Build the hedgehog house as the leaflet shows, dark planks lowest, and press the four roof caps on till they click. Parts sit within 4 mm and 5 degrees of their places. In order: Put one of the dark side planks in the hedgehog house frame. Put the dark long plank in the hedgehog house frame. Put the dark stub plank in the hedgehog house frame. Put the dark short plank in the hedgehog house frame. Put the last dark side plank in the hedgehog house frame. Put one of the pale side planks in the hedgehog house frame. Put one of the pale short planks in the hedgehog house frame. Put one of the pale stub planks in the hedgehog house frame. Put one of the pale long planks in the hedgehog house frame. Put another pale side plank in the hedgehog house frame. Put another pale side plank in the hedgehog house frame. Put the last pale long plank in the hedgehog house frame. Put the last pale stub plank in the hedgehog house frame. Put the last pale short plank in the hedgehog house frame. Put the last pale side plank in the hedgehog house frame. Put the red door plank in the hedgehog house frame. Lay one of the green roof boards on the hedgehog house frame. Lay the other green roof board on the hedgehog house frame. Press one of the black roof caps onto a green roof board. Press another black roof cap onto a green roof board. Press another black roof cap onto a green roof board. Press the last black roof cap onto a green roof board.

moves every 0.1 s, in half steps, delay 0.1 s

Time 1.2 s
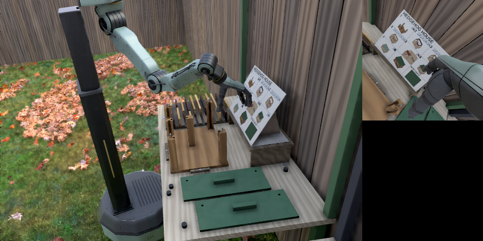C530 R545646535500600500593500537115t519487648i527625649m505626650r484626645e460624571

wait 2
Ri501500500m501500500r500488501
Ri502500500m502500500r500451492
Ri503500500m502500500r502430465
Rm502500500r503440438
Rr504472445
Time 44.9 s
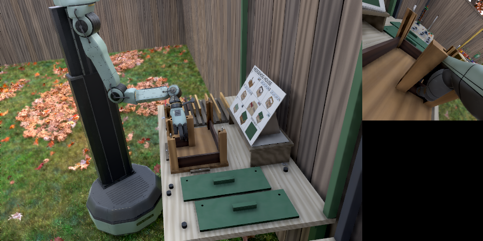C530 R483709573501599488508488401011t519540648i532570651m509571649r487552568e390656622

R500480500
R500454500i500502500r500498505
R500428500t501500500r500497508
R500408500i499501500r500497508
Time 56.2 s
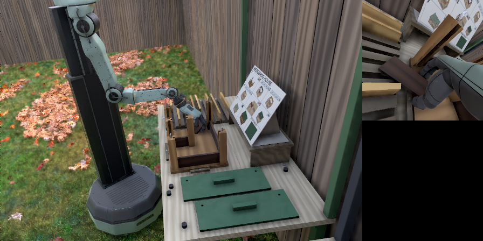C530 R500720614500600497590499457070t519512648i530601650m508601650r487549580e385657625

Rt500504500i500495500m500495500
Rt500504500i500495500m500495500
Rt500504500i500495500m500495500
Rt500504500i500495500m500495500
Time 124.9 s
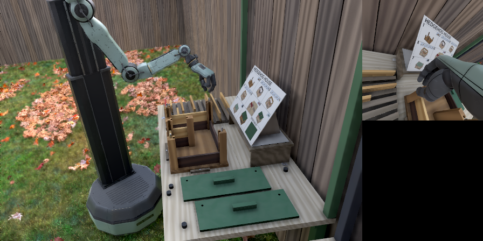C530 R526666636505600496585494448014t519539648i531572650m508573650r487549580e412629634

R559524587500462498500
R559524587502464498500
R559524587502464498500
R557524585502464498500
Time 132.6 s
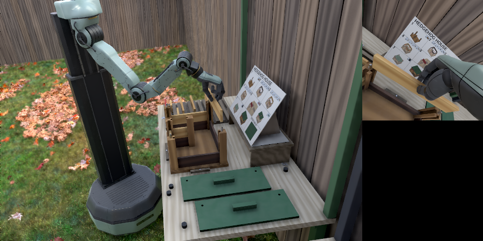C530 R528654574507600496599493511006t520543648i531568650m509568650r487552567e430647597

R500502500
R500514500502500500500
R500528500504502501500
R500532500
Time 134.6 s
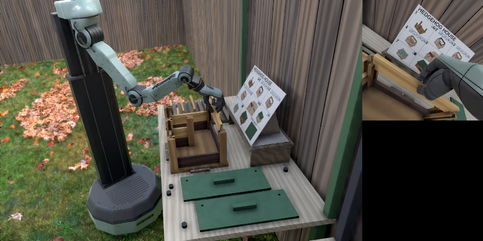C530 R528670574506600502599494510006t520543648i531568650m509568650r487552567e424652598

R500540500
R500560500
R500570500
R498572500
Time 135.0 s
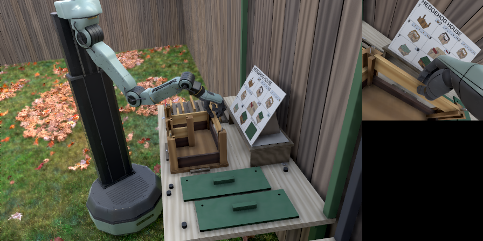C530 R528681574506600502599494510006t520543648i531568650m509568650r487552567e422654599

R498562500t502521492i498490496m498489495
R498548500t501507498i499496499m499496499
R500532500t500499500i500501500m501500500
R500514500m501500500
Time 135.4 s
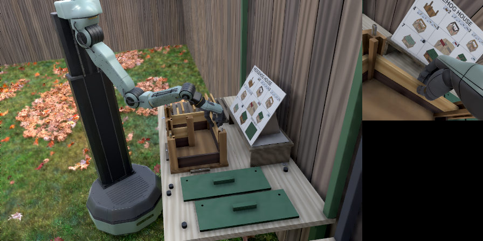C530 R528694574506600502599494510008t519542648i531569650m509569650r487552567e419656601

Ri500501500m500501500
Rt500500499i500501500
Rt500498500i500502500m500502499
R500498500m500502499
R500482502
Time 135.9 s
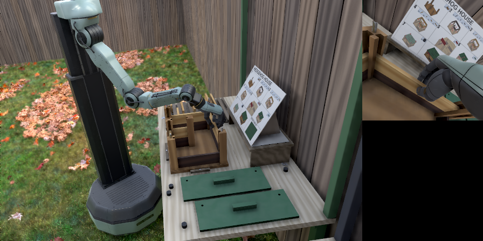C530 R528695574506600502599494510012t519540648i531571650m509571650r487552567e419656601

R499460506i500501500m500502500r500498504
R495440520m499501500r500498506
R489430539r500499506
R483434562r500499507
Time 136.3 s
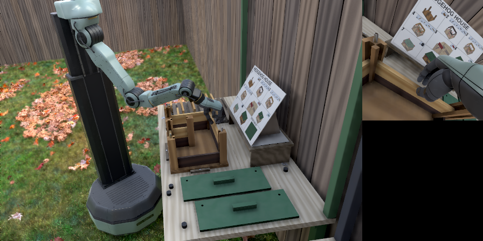C530 R527687576506600502599493510014t519539648i531572650m509573649r487550570e419656601

R481440580r500499506
R478446586r500499505
R478448586r500499503
R478452588500498500500
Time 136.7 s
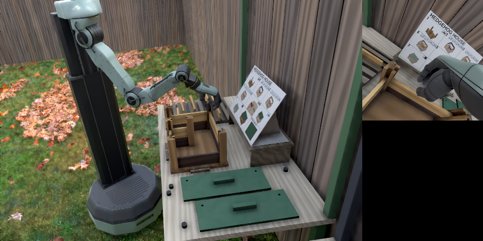C530 R523671594507600502599493510014t519539648i531572650m508573649r487549579e418659609

R475462591
R474478597
R476492600
R474512599
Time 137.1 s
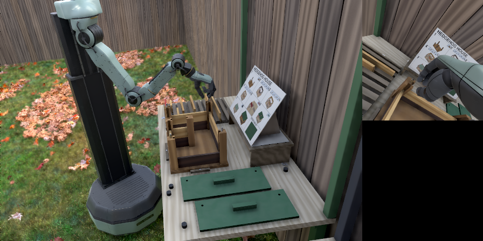C530 R518664613507600501599493510014t519539648i531572650m508573649r487548580e416660616

R475526595
R475538591
R478546588500500500500
R478552586
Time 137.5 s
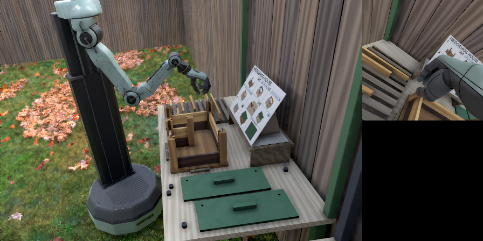C530 R512671637507600501599493510014t519539648i531572650m508573649r487548580e407665627

R478552586
R476552586
R476552584
R478552586
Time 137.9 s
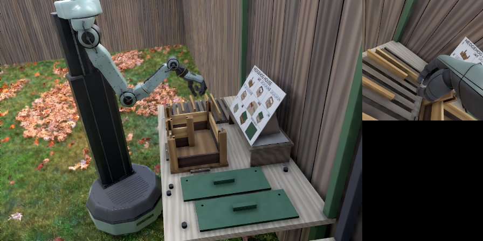C530 R507681654507600501599493510014t519539648i531572650m508573649r487548580e400668631

R478550586500500500500
R476550586
R476552584
R479556580
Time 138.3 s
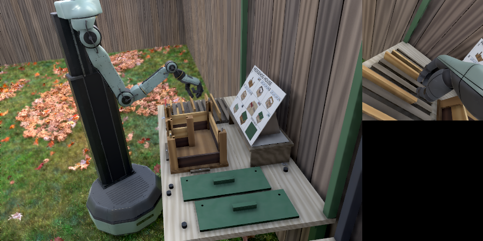C530 R502694675507600501599493510014t519539648i531572650m508573649r487548580e394669636

R480558572
R487556549
R493552523
R497542508
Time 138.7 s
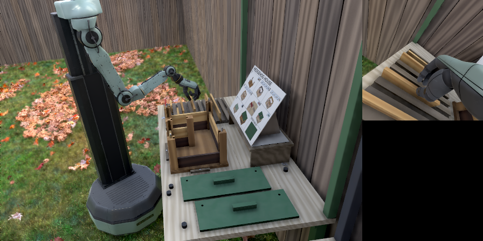C530 R498705688507600500599493510014t519539648i531572650m508573649r487548580e392669638

R500530502
R500516500
R500504500
hold
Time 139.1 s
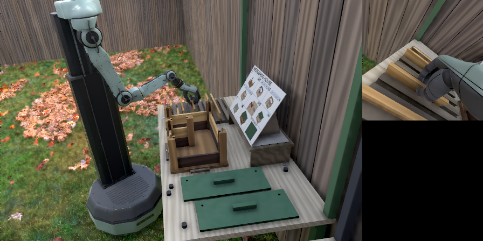C530 R498712689507600501599493510014t519539648i531572650m508573649r487548580e391669638

hold
Rt500502501i500496500m500497501
R500500500t500503501i500495500m500496501
R500502500t500504500i500494500m500495500
Rt500501500i499499500m500494500
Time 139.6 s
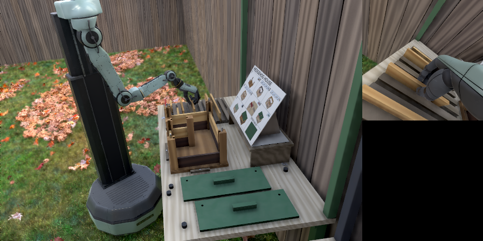C530 R498712689507600501599493510010t519540649i531569650m508570650r487548580e391669638

Rt500502499i499498499m500499499
R500498500t501514496i498493497m500495497r500500498
R500484500t503525491i498488496m499491495r500500496
R500466498t504532487i497485494m499486493
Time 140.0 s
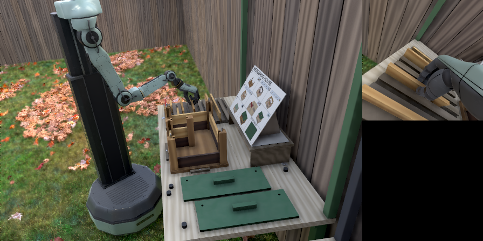C530 R498712689507600501599493510007t519542649i531568650m508568650r487548579e391669638

R501450496r500500496
R500440488498504500500i497484494r500500497
R501432462498512500500m498486493r500500497
R501432434500518500500r500501497
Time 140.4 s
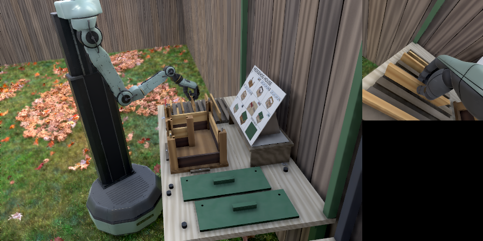C530 R498700687507600500599493508006t519543648i531568650m509568650r487548574e393669638

R502436415500522500500
R503442407498526502500t504529488r500501497
R503446406498528502500
R505446406498528502500r500501497
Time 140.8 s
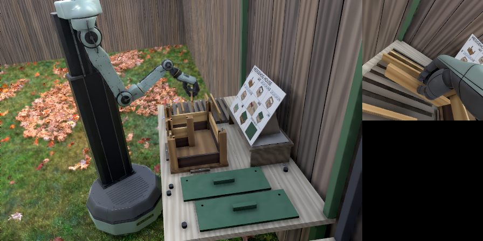C530 R499686668507600499599493490006t519543648i531568650m508568650r487549570e393669635

R505446406496526501500
R503446406496526501500
R501446403498528502500r499502499
R503448404498528500500
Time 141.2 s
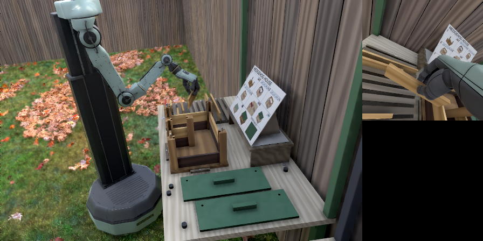C530 R499676650506600497596493473006t519543648i531568650m508568650r487550568e397668634

R503450404498528500500
R503450404498528502500
R503450404496528501500
R503450402496528501500
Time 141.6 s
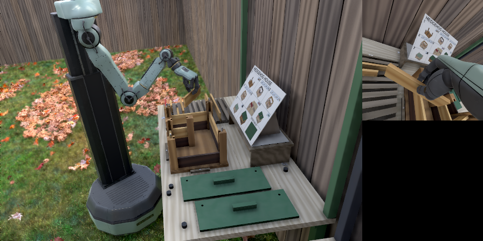C530 R499665629505600496588493453006t519543648i531568650m508568650r486552567e404666631

R503450402498528502500
R503452402498528502500
R504464400498528502500
R504476396498530502500
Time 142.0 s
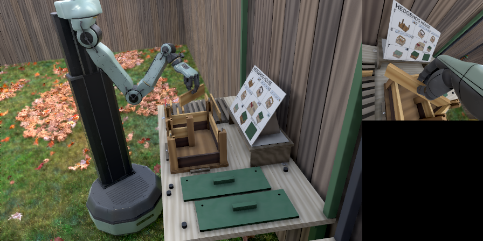C530 R500653604503600493575493434006t519543648i531568650m508568650r486552567e416661624

R505486394498530502500
R503494391498530502500
R503498391498532502500
R503498393498532500500
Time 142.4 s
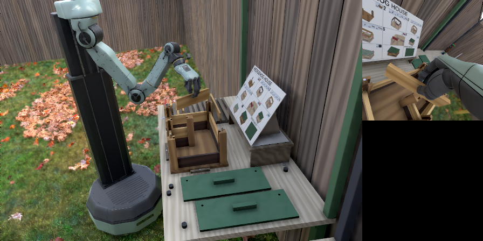C530 R501650583500600493560494420006t519543648i531568650m508568650r486552567e421658617

R503498393496530499500
R505498392496530501500
R505498392498530502500
R505500394498530500500
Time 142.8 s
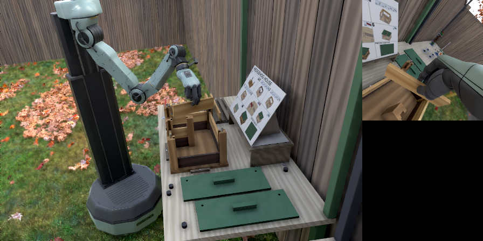C530 R501650559497600492539494408006t519543648i531568650m508568650r486552567e426653607

R502504395498530500500
R503508402498528502500
R502516424498520500500
R503522450498514500500
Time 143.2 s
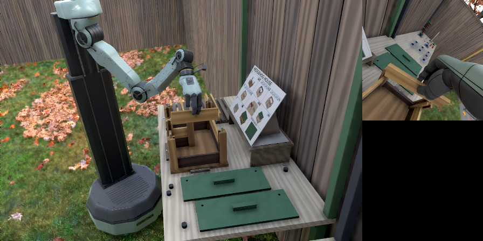C530 R502651536494600493517494402006t519543648i531568650m508568650r486552567e432646597

R501516476
hold
hold
hold
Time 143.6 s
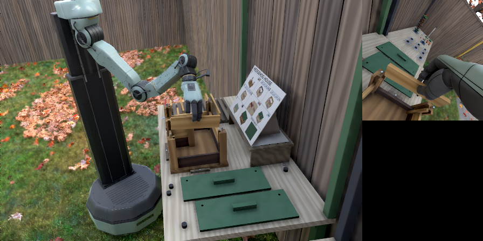C530 R502654529494600493511494401006t519543648i531568650m508568650r486552567e432644594

R500514500501502496500
R500528498501504492500
R498534498
R500530500
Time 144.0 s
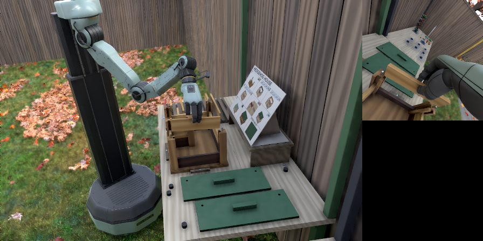C530 R502658528497600493509494401006t519543648i531568650m508568650r486552567e430647595

R500526500
R500520500
R502514500
R506508501
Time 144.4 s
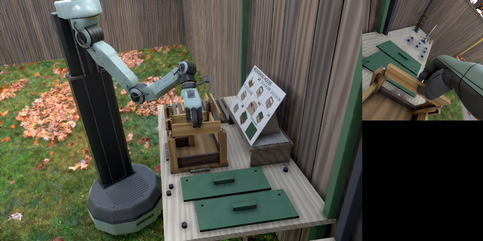C530 R502664528497600493509494401006t519543648i531568650m508568650r486552567e428648595

R502508502501500496500t503529488i497484493
R496510501501500492500
R494514499501500490500
R494518499501500492500
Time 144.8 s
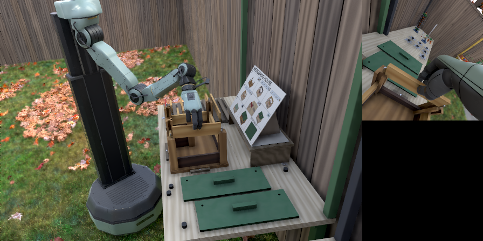C530 R502666528501600494509494401006t519543648i531567650m508568650r486552567e425650596

R496522499
R498522500500500498500
R498514500
hold
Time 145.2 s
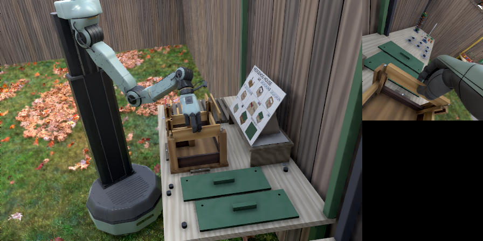C530 R502670529504600494509494401006t519543648i531567650m508568650r486552567e423652597

hold
R500498500
hold
R500510500
R500528500
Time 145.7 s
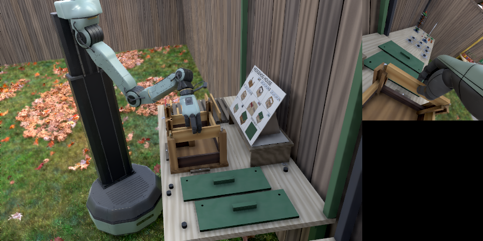C530 R502671528504600494509494401006t519543648i531567650m508568650r486552567e423652597

R500550500
R500566500
R498574500
R498568500
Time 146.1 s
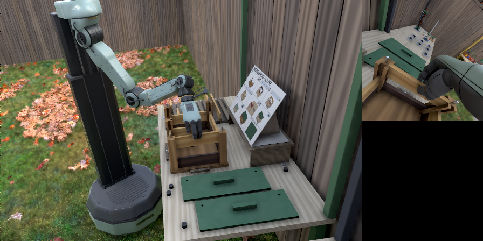C530 R502683528504600494509494401006t519543648i531567650m508568650r486552567e419655599

R498556500t502515495i498492497m500493497
R500540500t501500500i500499500m500499500
R500522500t500499500i500501500m500501500
R500508502
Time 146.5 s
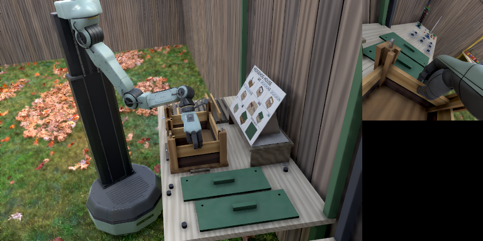C530 R502694528504600494509494401008t519541649i532568650m508569650r486552567e417657600

Rt500500499i500501500m500501500
R500502500i500501500m500501500
Rt500498500i500503500m500503500
R500488500t500498500i500503499
